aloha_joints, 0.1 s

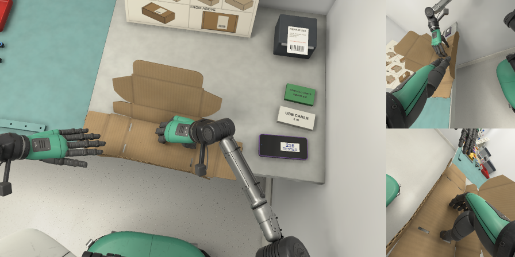R joints 33 31 -42 90 68 -66 -55, 467 -75 817, 9 0 -100, 11 99 1, 71, tips 14 3 124, 21 89 125, 4 89 125, -13 90 122, -28 90 109. L joints -5 66 -12 122 86 -52 -43, 356 208 880, 3 -8 -100, -40 91 -9, 30, tips 55 -104 75, 27 -143 97, 4 -154 102, -18 -145 98, -39 -120 89. Torso joints 306. Base. Camera 148 -140 1829, 34 2 -94, 14 -99 3
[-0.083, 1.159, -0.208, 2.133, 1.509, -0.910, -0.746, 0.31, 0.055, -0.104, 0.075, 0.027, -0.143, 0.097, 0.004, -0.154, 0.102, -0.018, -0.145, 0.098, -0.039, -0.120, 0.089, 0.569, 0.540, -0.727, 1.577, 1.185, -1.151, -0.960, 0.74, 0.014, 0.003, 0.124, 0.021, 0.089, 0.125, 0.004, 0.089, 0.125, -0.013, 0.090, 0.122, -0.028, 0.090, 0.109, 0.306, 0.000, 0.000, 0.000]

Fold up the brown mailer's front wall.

[0.268, 1.032, -0.373, 1.963, 1.418, -1.131, -0.670, 0.31, 0.055, -0.104, 0.075, 0.027, -0.143, 0.097, 0.005, -0.154, 0.102, -0.018, -0.145, 0.097, -0.040, -0.122, 0.086, 0.562, 0.533, -0.736, 1.548, 1.172, -1.138, -0.970, 0.58, 0.020, 0.015, 0.125, 0.020, 0.079, 0.126, 0.004, 0.090, 0.126, -0.013, 0.091, 0.122, -0.028, 0.092, 0.108, 0.306, 0.000, 0.000, 0.000]
